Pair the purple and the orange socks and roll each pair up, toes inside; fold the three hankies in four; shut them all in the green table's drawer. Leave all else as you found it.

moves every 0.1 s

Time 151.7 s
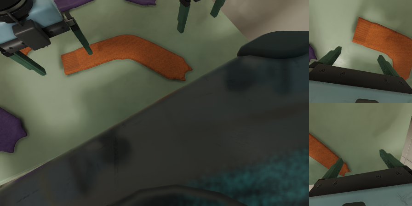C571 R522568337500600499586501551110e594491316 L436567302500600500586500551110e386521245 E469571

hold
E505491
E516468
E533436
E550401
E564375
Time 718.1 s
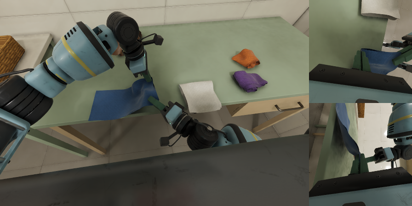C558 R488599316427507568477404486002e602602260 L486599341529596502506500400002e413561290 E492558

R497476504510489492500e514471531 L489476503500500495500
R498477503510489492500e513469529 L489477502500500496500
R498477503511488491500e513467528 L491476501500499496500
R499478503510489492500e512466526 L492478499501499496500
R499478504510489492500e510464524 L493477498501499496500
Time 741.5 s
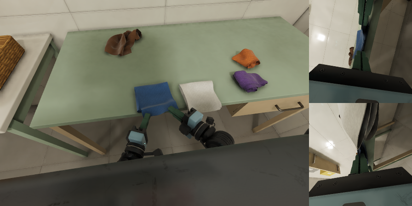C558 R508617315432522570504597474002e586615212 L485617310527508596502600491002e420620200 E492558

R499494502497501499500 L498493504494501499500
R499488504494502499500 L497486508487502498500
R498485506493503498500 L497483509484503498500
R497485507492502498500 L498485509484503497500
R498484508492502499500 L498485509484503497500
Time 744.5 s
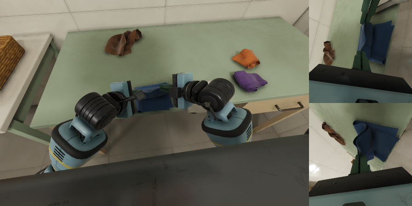C558 R499601330439558554510573433002e569618254 L477601326535561571509573432002e413613244 E492558

R502516487512500502500 L501516487512500502500
R502515488512500502500 L501515488512500502500
R502513490511500501500 L502513489511501501500
R502512492509501501500 L502512491509500501500
R501512493508501501500 L501512493508500501500
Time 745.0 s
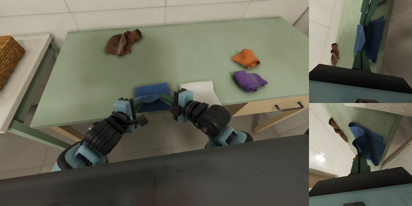C558 R500608324438544565507586449002e576620235 L478608320534547582507585448002e409617228 E492558

R501511493508500501500 L500511494508500501500
R501510495508500501500e503499478 L500510495508500501500
R501509497507500501500e498500480 L500509496507500501500
R501506498504500501500 L500505498
R500502499
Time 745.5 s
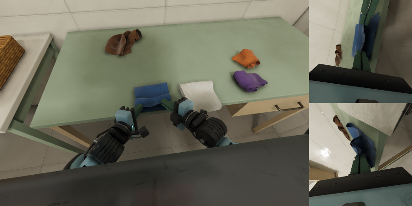C558 R501613321437534569506591460002e577619224 L478613318534537587505591459002e408618219 E492558

hold
L500500500
L500500500
R500493501497500499500 L500494501498500500500
R500484502493500499500 L500485502493499499500
R499478503490500499500 L499478503490499498500
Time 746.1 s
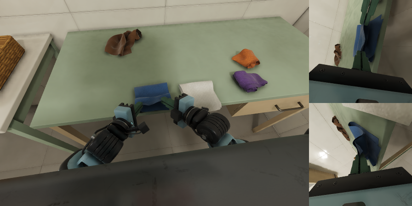C558 R501609322437540567506588454002e576620228 L478609318534542584507588453002e408618223 E492558

R499477504489500498500 L498477505489500498500
R499477506489500498500 L498477506490500499500
R499478508489500499500 L499477507490500499500
R498476509489499499500 L499476509489500498500
R498474511489498499500 L498475512489501498500
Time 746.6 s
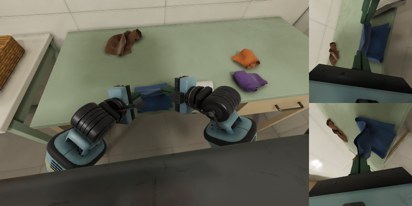C558 R500596326438554557509577437002e568619248 L477596322535557575509577437002e413615240 E492558

R497474515488498499500e481487550 L498474516489501498500
R497474519488499500500 L498473519489501498500
R496475521489499500500e490477551 L497475521489501498500
R496478522489499499500e505472550 L497478522489501498500
R496482523490498499500e511470545 L497482523490500498500
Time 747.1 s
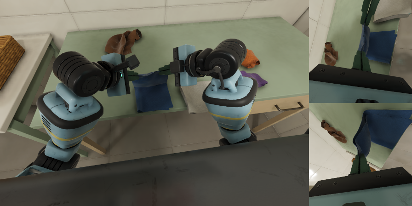C558 R498584335438564545511564424002e563609275 L475584332538568563510564424002e419605261 E492558

R497485524490499500500e504473536 L497485524491500497500
R496488526490499501500e501474531 L496488526491501497500
R496489528491499501500e502473529 L495490528491501498500
R496492528491499500500 L496493528491501498500
R496495527491499500500 L497495527491500497500
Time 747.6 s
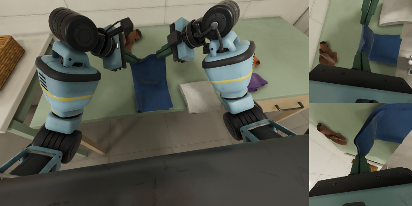C558 R496577351437572530512547413002e564594292 L473577347543577548512548413002e423593275 E492558

R496498525492499500500 L496498525493500497500
R497502524494500500500 L496502524495500498500
R497507523496500500500 L496506523496500499500e505488509
R497510522496500500500 L497509522496500499500
R497511520496500500500 L497512520495500499500
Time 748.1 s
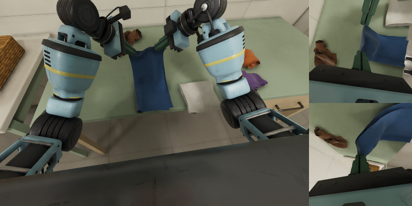C558 R495580363437574522513538408002e560586298 L471580360546580540513538409002e425585281 E492558

R497512518496500500500 L497512518496500499500
R498512515 L498512515
R499512513501500500500e495500500 L498513513501500500500
R499513512503500500500 L498514511502500500500
R499515511503501500500 L498515510503500500500
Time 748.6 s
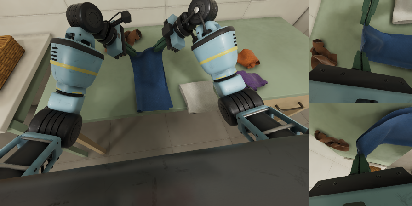C558 R494586370437574521513537408002e557584300 L470586367546580539513537408002e426583283 E492558

R499517509503501500500 L499516509503500500500
R499517506503500501500 L499517507503500501500
R499512504502500501500 L499512504503500501500
hold
R500500500
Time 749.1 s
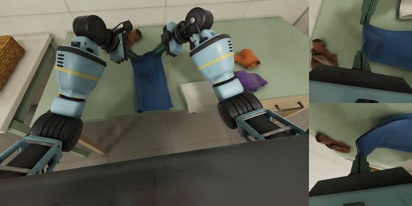C558 R493593373436573524513541410002e558586298 L470593370546578542513542410002e425585281 E492558

hold
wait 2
R502504492505500500500 L501504493504499501500
R503508485509500500500 L502508485508499502500
R504510481511501500500 L503510481510499502500
R503507482511501501500e510525477 L503508482510499502500
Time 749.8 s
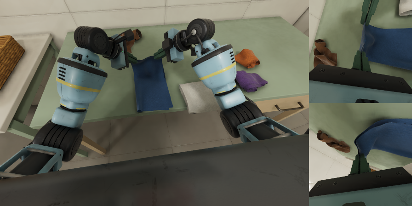C558 R494596368436570532512550414002e562594292 L471596365544575550513550415002e424593275 E492558

R503508482510501501500e509524476 L503508483510499503500
R503507482510500500500e511521476 L503507482510499503500
R503506481510500500500 L503506482509499502500
R503506481508501500500 L503506481508499502500
R503506481508502500500 L503505481507499502500
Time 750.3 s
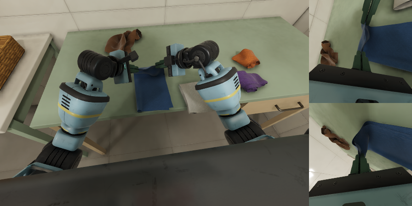C558 R496599359436563544511564424002e568604280 L472599356540567562512564424002e421604263 E492558

R503505482508501500500 L503505481507500502500
R503505481508501500500 L502505481508500502500e499515477
R503504481507501500500 L502504482508499502500
R502504481507501500500 L503505482507499502500
R503505482508501500500 L503505482507499502500
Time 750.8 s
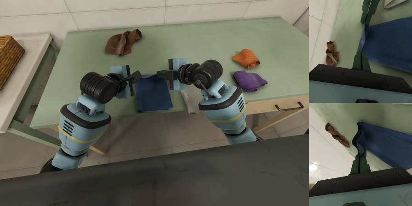C558 R497602348438556555510575434002e573611268 L474602345536559572510575434002e420612251 E492558

R503506483507501500500 L502506482507499501500
R503506483506501501500 L502506482506500501500
R502506483506500501500e505509474 L502506483506500501500
R503507482506500501500 L503506483506500501500
R503506483506500501500 L503506483506500501500
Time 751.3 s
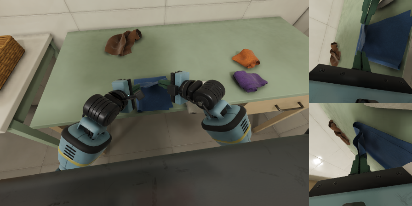C558 R499605339438549561508582443002e577616254 L475604336535551578508582443002e418617238 E492558

R503507483506500501500 L502507483506500501500
R502507484506500501500 L502507484506500501500
R502507484505500501500 L502507484506500501500
R503507484505500501500 L502507484505500501500
R503507484505500501500 L502507484504500500500
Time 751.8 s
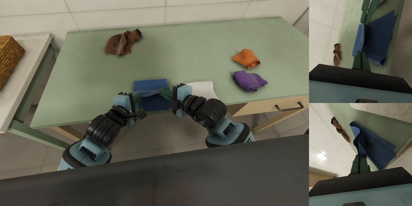C558 R500609330437541566507588453002e581618241 L476609326534543584507588452002e416620226 E492558

R502507485504501500500 L502507485504499500500
R502508485504501500500 L502508486504499501500
R502508486504500501500e499501474 L502508486504500501500
R502508487503500501500e495502473 L502508487504500501500
R502505492502500500500e495501482 L501505491
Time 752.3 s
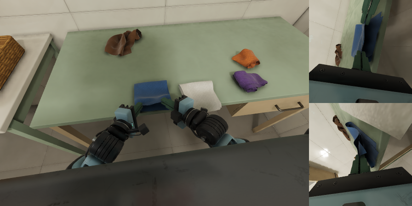C558 R501613322436535569506591459002e581618228 L478613318533537587506591459002e416621214 E492558

hold
hold
hold
hold
hold
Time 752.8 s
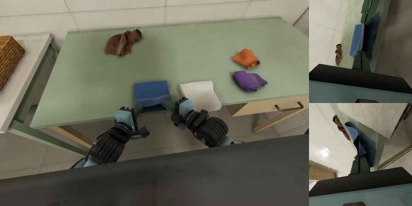C558 R501613321436535569506591460002e581618226 L478613318533537587506591459002e416621213 E492558

R500499500500500500510 L500500500500500500510
R500499500500500500507e495502497 L500500500500500500507
Re493502496
hold
hold
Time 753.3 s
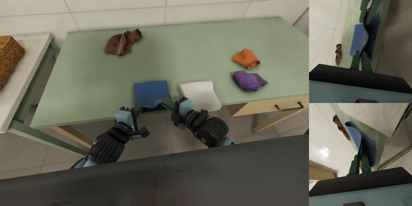C558 R501613321436535569506591460008e579619225 L478613318533537587506591459008e416621213 E492558

hold
R500500500500500500510 L500499500500500500510
R500499500e495501497
R501498499500500500506e494501496 L499498499500500500504
R502497498 L499497497
R505497495 L498496494
